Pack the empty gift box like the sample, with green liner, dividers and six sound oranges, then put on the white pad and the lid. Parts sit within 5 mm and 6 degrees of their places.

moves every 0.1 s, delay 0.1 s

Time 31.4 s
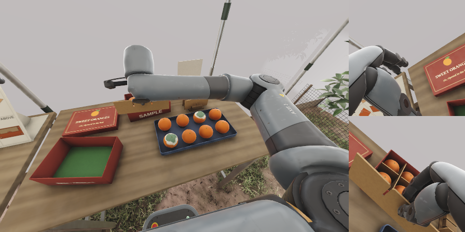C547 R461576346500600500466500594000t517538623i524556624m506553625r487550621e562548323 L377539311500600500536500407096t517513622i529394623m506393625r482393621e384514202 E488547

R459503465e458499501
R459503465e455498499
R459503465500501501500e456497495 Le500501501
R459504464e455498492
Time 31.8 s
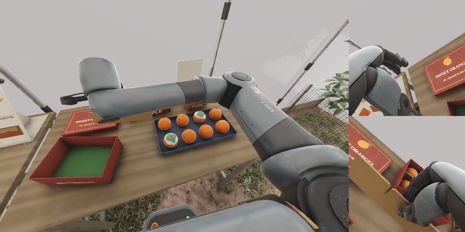C547 R445577333501600500467500594000t517538623i524556624m506553625r487550621e543546324 L377539311500600500536500407096t517513622i529394623m506393625r482393621e383514202 E488547

R459504464e455497489
R460505464e457488486 Le500501499
R460505465500501501500e458473482
R460505465e460473479
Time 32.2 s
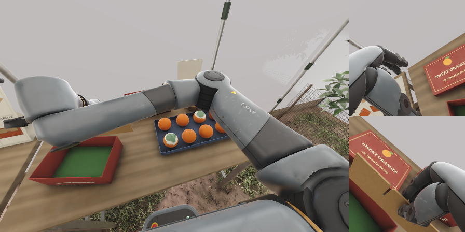C547 R425579315500600500468500595000t517538623i524556624m506553625r487550621e523544319 L377539311500600500536500407096t517513622i529394623m506393625r482393621e383514202 E488547

R462505465e460487476
R468504469e467497478
R477503476t500505499m500498499e476497482
R486501485e486494488
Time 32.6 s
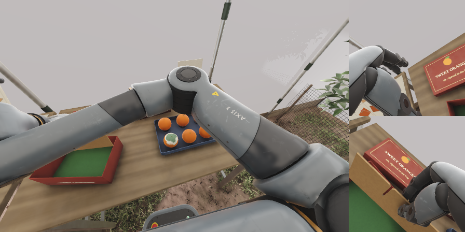C547 R410582301500600500468500595000t517538623i524556624m506553625r487550621e506537309 L377539311500600500536500407096t517513622i529394623m506393625r482393621e384514203 E488547

Re495495495
hold
hold
hold
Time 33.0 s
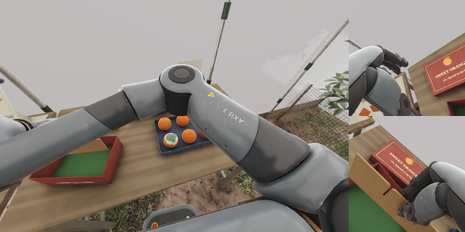C547 R407582299500600500468500595000t517538624i524556624m506553625r487550621e502534306 L377539311500600500536500407096t517513622i529394623m506393625r482393621e383514202 E488547

hold
R499502500501496500500
R499505500502494500500
R500511500502495500500
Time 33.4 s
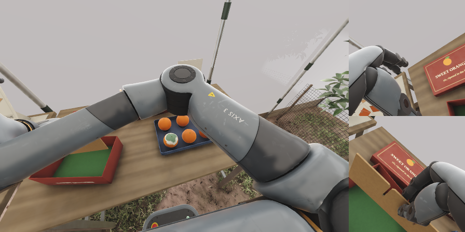C547 R407582299500600501466499594000t517538624i524556624m506553625r487550621e503535306 L377539311500600500536500407096t517513622i529394623m506393625r482393621e383514202 E488547

R501517500e501500501
R501521500500502500500e497494497
R500523500500507500500e493505495
R500523500500509500500
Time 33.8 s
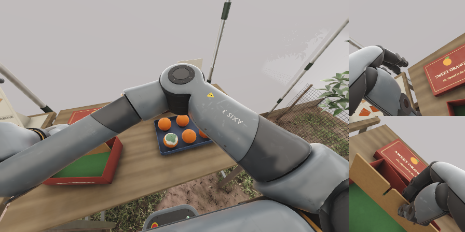C547 R407590299500600502465498594000t517538624i524556624m506553625r487550621e503534306 L377539311500600500536500407096t517513622i529394623m506393625r482393621e383514202 E488547

R501522500500510500500
R501521500501509500500e492519494
R500521500501506500500e493525496
R500520500500503500500e497524497 Le500501501
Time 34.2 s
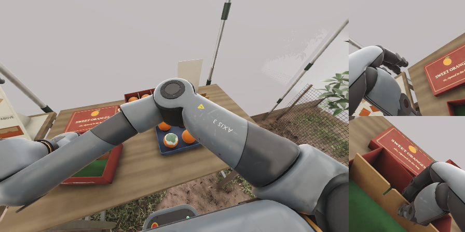C547 R407600299500600503478497597000t517538624i524556624m506553625r487550621e499541304 L377539311500600500536500407096t517513622i529394623m506393625r482393621e383514202 E488547

R500515500e500516499
R501508499
R501503499
hold
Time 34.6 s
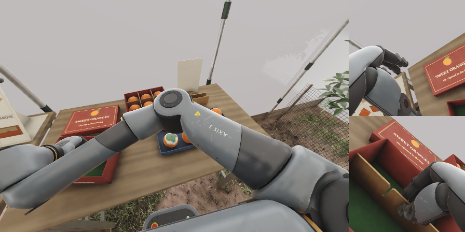C547 R407605299500600503480498598000t517538624i524556624m506553625r487550621e499548303 L377538311500600500536500407096t517513622i529394623m506393625r482393621e383514202 E488547

hold
Rt500504499i500498500m500499500
Rt500501500i500499500
Rt500499500i500501500m500501500r500501500
Rt500499500r500502500
Rt500498500i500502500m500503500r500503500
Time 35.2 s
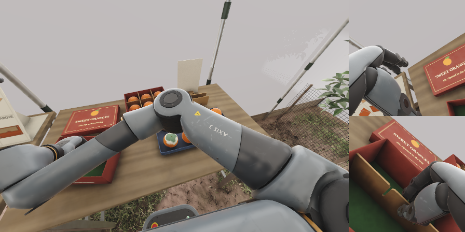C547 R407605299500600503480498598001t517537624i524556625m506553625r487550621e499548303 L377538311500600500536500407096t517513622i529394623m506393625r482393621e383514203 E488547

Rt500497500i500503500m500503500r500503500
Rt500494500i501506500m500507500r499507500
Rm500508500r499511500
Rt500497500i500503500m500506500r499509500
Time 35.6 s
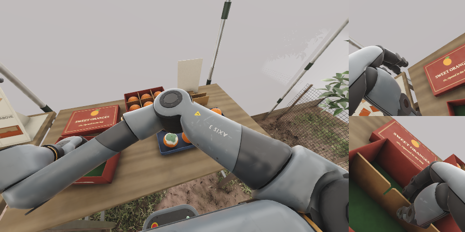C547 R407605299500600503480498598010t517533624i525561625m506558625r487555621e499548303 L377538311500600500536500407096t517513622i529394623m506393625r482393621e383514202 E488547

hold
hold
hold
R500491500t500498500i500502500m500501500r500502500e499489500
R500482500e499478500 Le500498500
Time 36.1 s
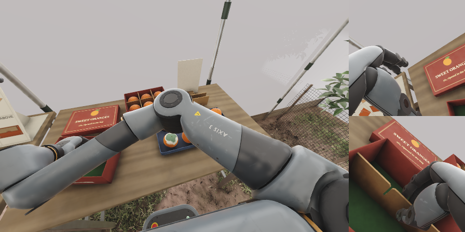C547 R407605299500600503480498598015t517531624i525562625m506563625r486563621e499548303 L377538311500600500536500407096t517513622i529394623m506393625r482393621e383514202 E488547

R500475500i500501500e499474499
R502472502e502477501
R510470508e512481509
R520472516500499500500e521487517
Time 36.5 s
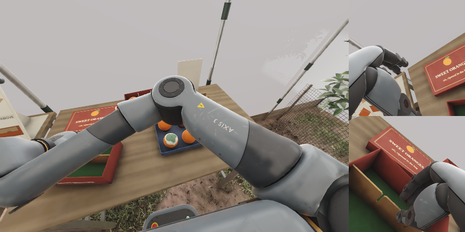C547 R407597299500600503479497598018t517529624i525564625m506564625r486564621e499539304 L377539311500600500536500407096t517513622i529394623m506393625r482393621e383514202 E488547

R532483524
R540495530499498500500
R543501533
R542502533500498499500
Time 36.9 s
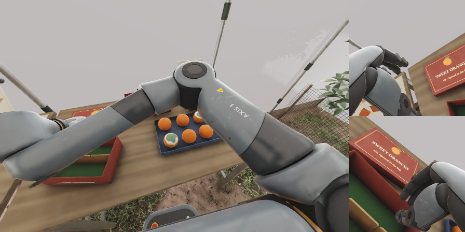C547 R418588307500600503478497598018t517529624i525564625m506564625r486564621e513535313 L377539311500600500536500407096t517513622i529394623m506393625r482393621e384514202 E488547

R542501532500498499500e547499518
R542501531e548497514
R543501532499499500500e548498510
R542501532499498500500
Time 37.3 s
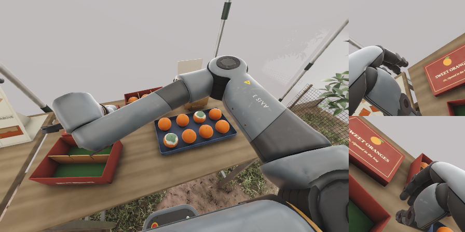C547 R439588323500600502475498597018t517529624i525564625m506564625r486564621e534535322 L377539311500600500536500407096t517513622i529394623m506393625r482393621e383514202 E488547

R542501533500498499500
R542501532500498499500
R542501532
R543501532500499500500e545497492
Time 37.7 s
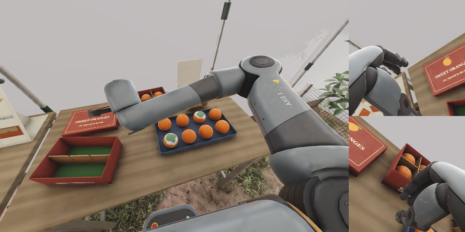C547 R457589337500600502472498596018t517529624i525564625m506564625r486564621e555536323 L377539311500600500536500407096t517513622i529394623m506393625r482393621e383514202 E488547

R543501532500498500500
R542500532500498500500
R542501532500498500500
R542501532
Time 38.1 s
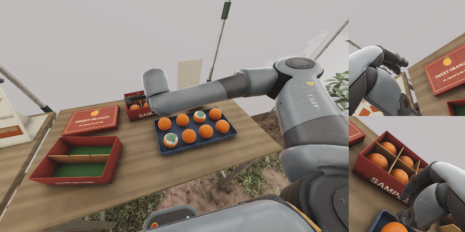C547 R475589351500600502470498595018t517529624i525564625m506564625r486564621e575535319 L377539311500600500536500407096t517513622i529394623m506393625r482393621e383514202 E488547

R542501532500499500500e532496483
R543501532499498500500
R542501532
R543501532500499500500
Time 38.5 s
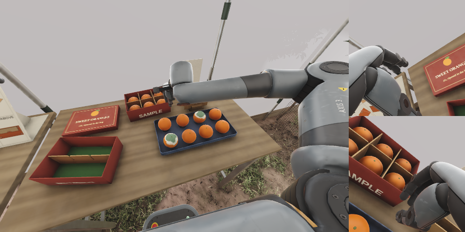C547 R494590365499600501467498594018t517529624i525564625m506564625r486564621e589535311 L377539311500600500536500407096t517513622i529394623m506393625r482393621e383514202 E488547

R542501532500498500500
R542501532500498500500
R542500532e511495489
R542500531500499500500
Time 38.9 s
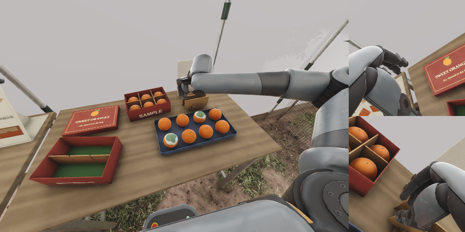C547 R512590379499600501465499593018t517529624i525564625m506564625r486564621e597535305 L377539311500600500536500407096t517513622i529394623m506393625r482393621e383514202 E488547

R541500531500498500500
R539501529500498500500
R531501523
R522501516
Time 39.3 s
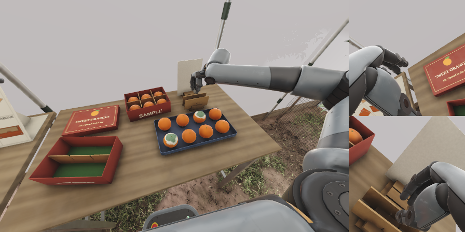C547 R530590393499600501462499593018t517529624i525564625m506564625r486564621e600534302 L377539311500600500536500407096t517513622i529394623m506393625r482393621e383514202 E488547

R511500508
hold
hold
hold
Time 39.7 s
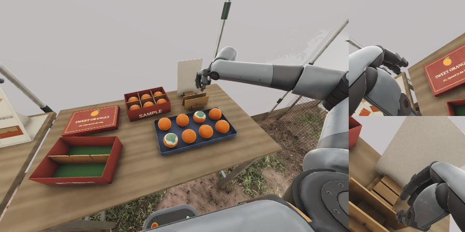C547 R536591397499600501462499592018t517529624i525564625m506564625r486564621e600534302 L377539311500600500536500407096t517513622i529394623m506393625r482393621e383514202 E488547

R500509500
R500518500
R500523500
R500524500
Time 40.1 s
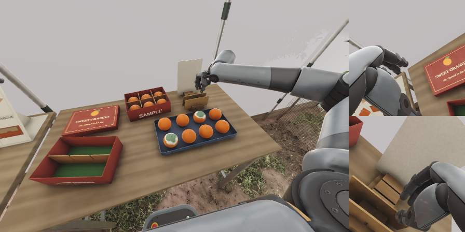C547 R536594397499600501462499593018t517529624i525564625m506564625r486564621e600536302 L377539311500600500536500407096t517513622i529394623m506393625r482393621e383514202 E488547

R500521500
R500517499e499502501
R500510500e499500501
hold
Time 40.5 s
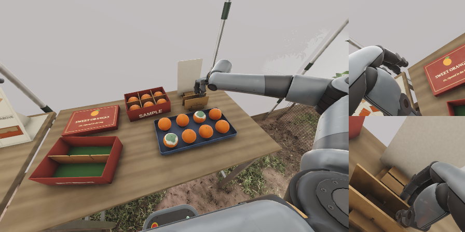C547 R536602397499600501462499593018t517529624i525564625m506564625r486564621e600538303 L377539311500600500536500407096t517513622i529394623m506393625r482393621e383514202 E488547

R500500500500499500500
hold
hold
Rt500504500i500497500m500496500r500497500
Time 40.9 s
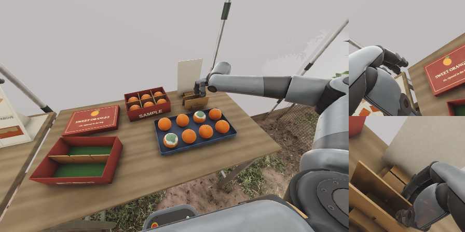C547 R536604397499600501461499592018t517529624i525564625m506564625r486564621e600539304 L377539311500600500536500407096t517513622i529394623m506393625r482393621e383514202 E488547

Rt500506500i500495500m500494500r500495500
Rt500506500
Rt500506500i500495500m500494500r500495500
Rt500505500i500495500m500494500r500495500
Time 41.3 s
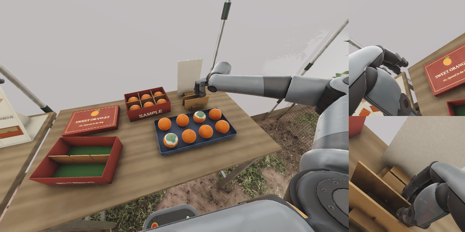C547 R536604397499600501461499592009t517534624i525560625m506559625r486560621e600539304 L377539311500600500536500407096t517513622i529394623m506393625r482393621e383514202 E488547

Rt500505500i500495500m500494500r500495500
R500498500t500505500i499494500r500495500
R500490500t500503499i500498499m500499499r501493500
R500481500t501506497i500498498m500498498
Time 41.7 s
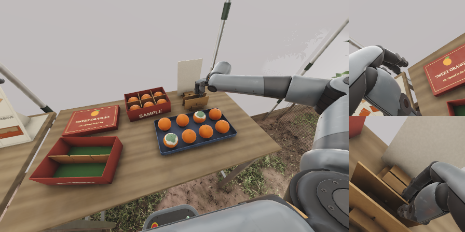C547 R536604397499600501461499592000t517538625i524555625m506553626r487555621e600539303 L377539311500600500536500407096t517513622i529394623m506393625r482393621e383514202 E488547

R500474500
R500471499t501509498i500495499m500496499
R499463499
R495457497
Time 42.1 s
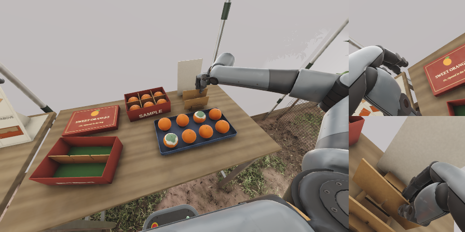C547 R536596397499600501461499592000t517538623i524556624m506553625r487550621e600535302 L377539311500600500536500407096t517513622i529394623m506393625r482393621e383514202 E488547

R482465488500497500500
R469478479500493499500
R461487474500491499500e495493503
R457493472499491500500e493494505
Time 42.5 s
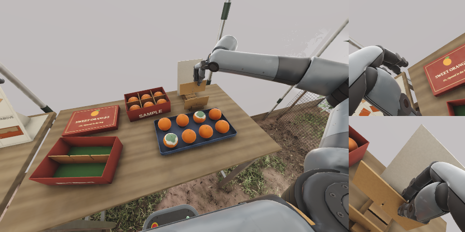C547 R528579392499600501457498590000t517539624i524555625m506553625r487550621e600531302 L377539311500600500536500407096t517513622i529394623m506393625r482393621e383514202 E488547

R456496471499491500500e492495506
R456497471500491500500
R456497471500491500500
R456496471500491500500
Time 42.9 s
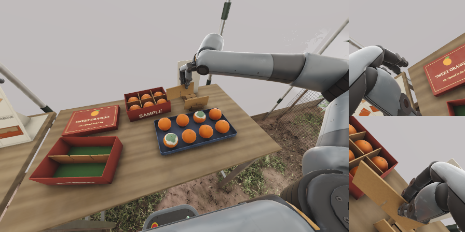C547 R510577379500600501445499583000t517539624i524555625m506553625r487550621e597529304 L377539311500600500536500407096t517513622i529394623m506393625r482393621e383514202 E488547

R456497471499491500500
R456498471499491500500
R455498471500490501500e480498513
R456499471500491501500e477497513
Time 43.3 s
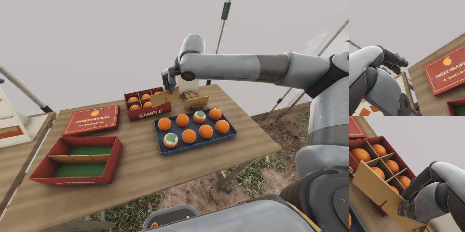C547 R490576367500600500434500575000t517539624i524555625m506553625r487550621e589529310 L377539311500600500536500407096t517513622i529394623m506393625r482393621e383514202 E488547

R456500471500491500500e475499514
R456500471500491500500e472500514
R456500472500491500500e471500513
R456501471500491501500e468500512
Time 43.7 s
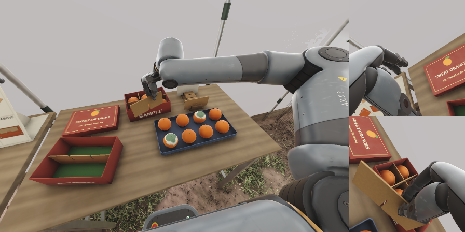C547 R471576354500600501424500565000t517539624i524555625m506553625r487550621e578528316 L377539311500600500536500407096t517513622i529394623m506393625r482393621e383514202 E488547

R456502471500491501500
R457502471500491500500
R457502471500491500500
R456503471500491501500
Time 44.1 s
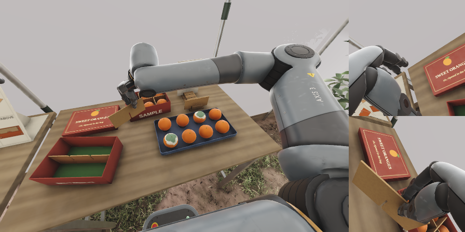C547 R452576341500600501416500554000t517539624i524555625m506553625r487550621e564529321 L377539311500600500536500407096t517513622i529394623m506393625r482393621e383514202 E488547

R456503471500491501500e461501503
R456504471500491500500e459499500
R457505471500491500500e459500498
R457505471500490501500
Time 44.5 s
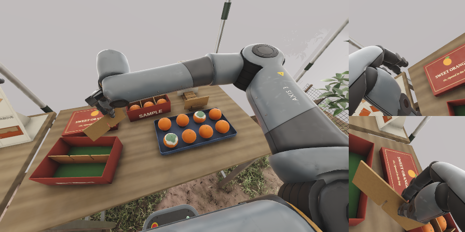C547 R433578328500600500409500542000t517539624i524555625m506553625r487550621e546529322 L377539311500600500536500407096t517513622i529394623m506393625r482393621e383514202 E488547

R457505471500491501500
R457505471500491500500
R458505470500491500500
R462504471500492501500e464502486
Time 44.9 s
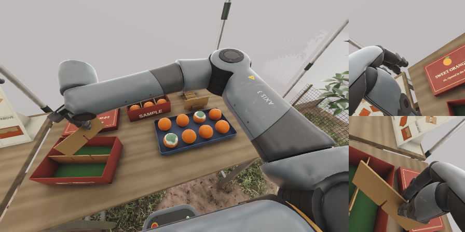C547 R414580316501600500404501529000t517539624i524555625m506553625r487550621e527531319 L377539311500600500536500407096t517513622i529394623m506393625r482393621e383514202 E488547

R471503476500493501500
R480502484500495501500
R490501492
hold
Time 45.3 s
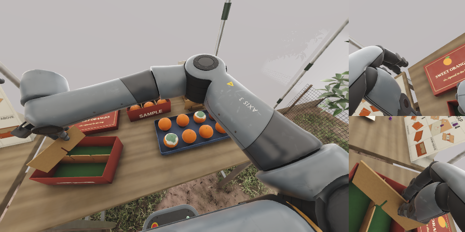C547 R400582305500600500402500519000t517539624i524555625m506553625r487550621e514532314 L377539311500600500536500407096t517513622i529394623m506393625r482393621e384514203 E488547

hold
hold
hold
hold
